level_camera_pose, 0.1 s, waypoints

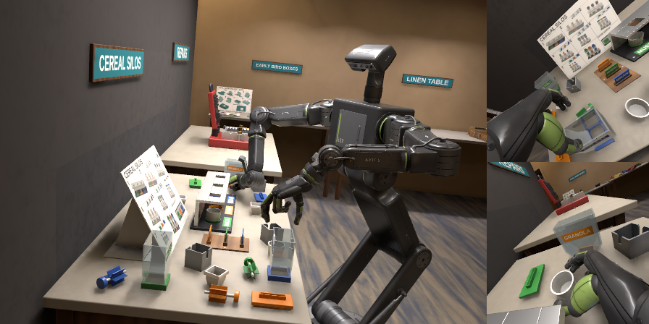R -39 568 1983, -83 49 25, 29 -1 96, 65, tips 15 7 124, 24 87 125, 6 87 125, -10 40 66, -21 39 60. L 154 424 1188, -1 100 1, 100 1 -4, 68, tips 15 -5 124, 24 -88 125, 6 -88 125, -10 -40 66, -22 -39 59. Base. Camera 605, 2 22 97, 99 -10 0
R490642746417549525529499596065t500500500i500500500m500500500r500500500l500500500 L538606547499600501600501496068t500500500i500500500m500500500r500500500l500500500 B500500500

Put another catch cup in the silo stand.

R489643746416549525528499596066t500499500m500499500r500500499 L538606547500600500600500496068r500499499l501500500
